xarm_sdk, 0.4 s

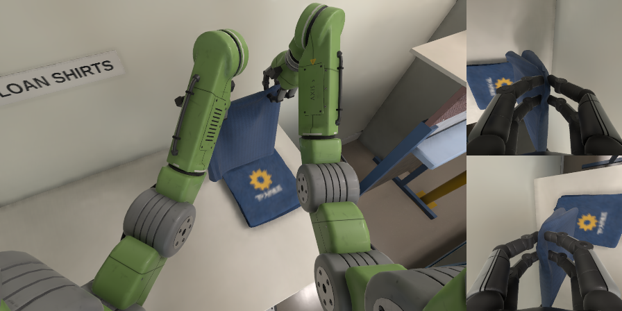R 650 -124 421, 38 18 -91, -82 -38 -42, 2, tips 18 -11 145, 18 7 143, -18 9 144, -18 -10 145. L 563 63 421, 39 18 -90, 82 38 43, 1, tips 19 10 145, 18 -7 144, -18 -8 144, -18 9 145. Base. Head 0 56. Camera 107 -4 872, 56 0 -83, 0 -100 0
right.set_servo_cartesian([650.3, -124.4, 420.7, -155.0, 0.1, -64.8])
right.set_gripper_position(12)
right.move_thumb(17.6, -11.0, 145.0)
right.move_index(18.4, 6.8, 142.8)
right.move_middle(-18.4, 9.5, 143.9)
right.move_ring(-18.4, -10.4, 145.0)
left.set_servo_cartesian([562.8, 63.3, 421.4, 154.7, 0.1, 115.1])
left.set_gripper_position(4)
left.move_thumb(19.4, 10.1, 144.9)
left.move_index(18.4, -6.6, 143.6)
left.move_middle(-18.4, -7.7, 144.2)
left.move_ring(-18.4, 9.3, 144.7)
base.move(0.0, 0.0, 0.0)
head.move(0.1, 55.6)

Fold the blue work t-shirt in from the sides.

right.set_servo_cartesian([650.5, -122.5, 421.0, -155.1, 0.0, -65.0])
right.set_gripper_position(0)
right.move_thumb(18.6, 10.6, 133.7)
right.move_index(18.4, -19.7, 126.4)
right.move_middle(-18.4, -20.6, 125.9)
right.move_ring(-18.4, 21.5, 125.0)
left.set_servo_cartesian([562.9, 65.2, 421.2, 154.8, 0.3, 115.0])
left.set_gripper_position(0)
left.move_thumb(18.5, -11.7, 132.9)
left.move_index(18.4, 22.0, 125.8)
left.move_middle(-18.4, 21.7, 125.2)
left.move_ring(-18.4, -21.4, 126.3)
base.move(2.0, -3.2, -1.3)
head.move(-0.1, 55.6)
